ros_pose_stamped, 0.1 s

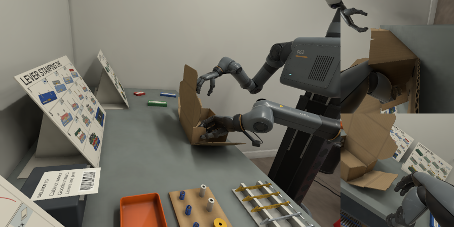R 482 -299 112, 18 9 -98, 98 -5 17, 57, tips 16 10 124, 27 83 124, 6 83 124, -16 84 121. L 668 50 31, 79 -15 -59, 19 98 0, 0, tips 14 -42 122, 24 -57 125, 6 -54 125, -13 -52 121. Base. Camera 1037 574 369, -35 -86 -38, -94 33 11
right_pose: {position: {x: 0.4824, y: -0.2993, z: 0.1119}, orientation: {x: 0.719, y: 0.688, z: 0.095, w: 0.031}}
right_gripper: {position: 0.0572}
right_thumb: {thumb_x: 0.0164, thumb_y: 0.0097, thumb_z: 0.1236}
right_index: {index_x: 0.0269, index_y: 0.0833, index_z: 0.1245}
right_middle: {middle_x: 0.0056, middle_y: 0.0835, middle_z: 0.1243}
right_ring: {ring_x: -0.0159, ring_y: 0.0841, ring_z: 0.1212}
left_pose: {position: {x: 0.6682, y: 0.0500, z: 0.0308}, orientation: {x: 0.083, y: 0.888, z: -0.042, w: 0.450}}
left_gripper: {position: 0.0000}
left_thumb: {thumb_x: 0.0141, thumb_y: -0.0418, thumb_z: 0.1222}
left_index: {index_x: 0.0243, index_y: -0.0565, index_z: 0.1250}
left_middle: {middle_x: 0.0056, middle_y: -0.0535, middle_z: 0.1248}
left_ring: {ring_x: -0.0130, ring_y: -0.0517, ring_z: 0.1206}
base: {forward: 0.0000, left: 0.0000, turn_left: 0.000}

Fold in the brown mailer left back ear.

right_pose: {position: {x: 0.4938, y: -0.3146, z: 0.0708}, orientation: {x: 0.721, y: 0.685, z: 0.095, w: 0.029}}
right_thumb: {thumb_x: 0.0163, thumb_y: 0.0091, thumb_z: 0.1236}
right_index: {index_x: 0.0270, index_y: 0.0829, index_z: 0.1244}
left_pose: {position: {x: 0.6709, y: 0.0523, z: 0.0143}, orientation: {x: 0.086, y: 0.889, z: -0.043, w: 0.448}}
left_thumb: {thumb_x: 0.0206, thumb_y: -0.0701, thumb_z: 0.1080}
left_index: {index_x: 0.0232, index_y: -0.0374, index_z: 0.1164}
left_middle: {middle_x: 0.0056, middle_y: -0.0427, middle_z: 0.1195}
left_ring: {ring_x: -0.0130, ring_y: -0.0475, ring_z: 0.1189}
base: {forward: -0.0001, left: 0.0000, turn_left: 0.000}
